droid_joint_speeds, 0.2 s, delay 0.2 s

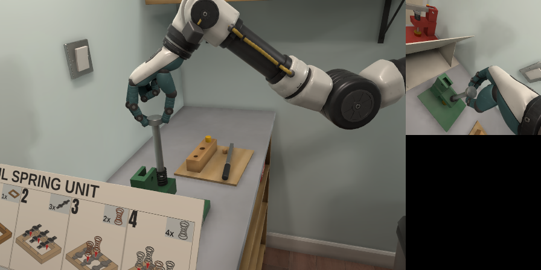R joints 65 -2 65 -2 -91 1, 689 -217 290, 0 0 -100, 100 0 0, 24, tips 15 26 124, 24 65 125, 7 65 125, -10 43 56, -22 41 51. Torso joints 374. Base. Camera 617 372 518, -4 -91 -42, -100 6 -4

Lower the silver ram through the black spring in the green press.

[-0.05, 0.00, 0.02, 0.00, 0.04, 0.00, 0.90, 0.000, 0.000, 0.000, 0.000, 0.000, 0.000, 0.000, 0.000, 0.000, 0.000, 0.000, 0.000, 0.000, 0.000, 0.000, 0.000, 0.000, 0.000, 0.00]
